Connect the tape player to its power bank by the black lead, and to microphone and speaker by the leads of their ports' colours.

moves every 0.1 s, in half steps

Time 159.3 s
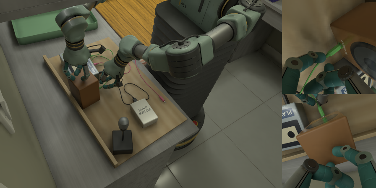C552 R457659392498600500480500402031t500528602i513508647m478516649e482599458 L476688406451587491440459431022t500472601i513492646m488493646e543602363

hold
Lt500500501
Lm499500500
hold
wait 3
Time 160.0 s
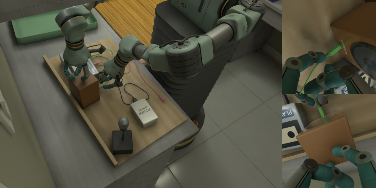C552 R457659392498600500480500402031t500528602i513508647m478516649e482599458 L476688406451587491440459431023t500471602i513492646m487493647e543602363

L497508499e497504503
L494518500503500501500e497510503
L492522501e496520506
L493520503
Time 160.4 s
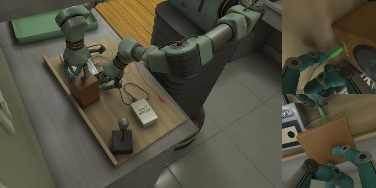C552 R457659392498600500480500402031t500528602i513508647m478517649e482599458 L475690406451587492441460430023t500472603i513492646m487493647e543603364

L496512501500500500500
hold
hold
hold
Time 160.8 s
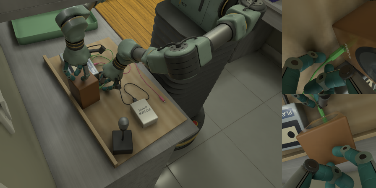C552 R457659392498600500480500402031t500528602i513508647m478517649e482599458 L475691406451587492441460430023t500471602i513492646m487493647e543605364

hold
hold
Li491506498m510505498
Li482510489m518510489
hold
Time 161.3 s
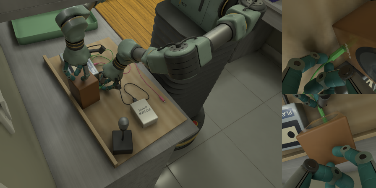C552 R457659392498600500480500402031t500528602i513508647m478517649e482599458 L475692406451587492441460430016t500472602i509496645m492496646e543605364

Li481510487m517509488
Li480507486m519508486
L497496499i479505486m520506486
Lt500500499
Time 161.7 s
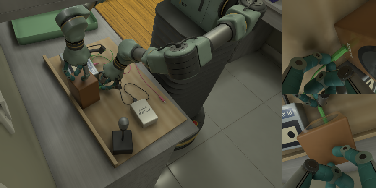C552 R457659392498600500480499402032t500528602i513508647m477518649e482599458 L475692406451587492440460430013t500472603i508499643m492499643e543605364

Li480504487
hold
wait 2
R504520505
R505528507 L499498498499500503500
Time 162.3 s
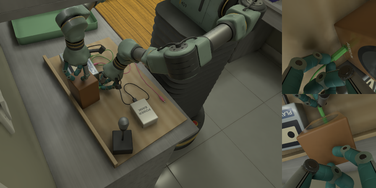C552 R457659392498600500480499402032t500528602i513508647m477518649e482599458 L475692406451587492440460430013t500472602i508499643m492499643e543605364

R507528508 L496496495497500503500
R508528510 L492496490497498503500
R510528509 L486492486497498503500
L483492483497498503500
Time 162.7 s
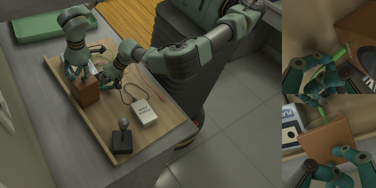C552 R458660392497600499480499402032t500528602i513508647m477518649e482599459 L475692406450586491441459431013t500472602i508499643m492499643e543606364

R510528509 L479490480495498504500
R510528509 L478490477496498506500
R510528509 L477490475496498506500
R508528510 L474490474496498506500
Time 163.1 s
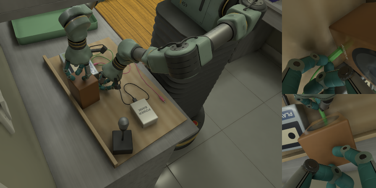C552 R458660393496600499480498402035t500528602i513508647m475521649e481599460 L474691404449585490442457431014t500472602i507494643m493496643e543605364

R510526509 L477492475495498504500
R510526509 L474490472496496506500t500500501
R510528509 L471490471
R508528510 L468490470
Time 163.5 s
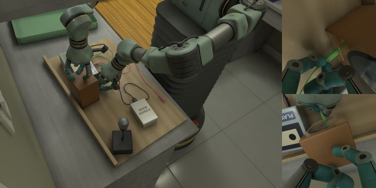C552 R459660393496600499480498402037t500528602i513508647m472523650e480600461 L473690403448585489442456431018t500471602i507490644m493491644e543605364

L471492471
R505528507 L475494476t500500499
R499528503 L486500486
R495526498 L497504499e492498507
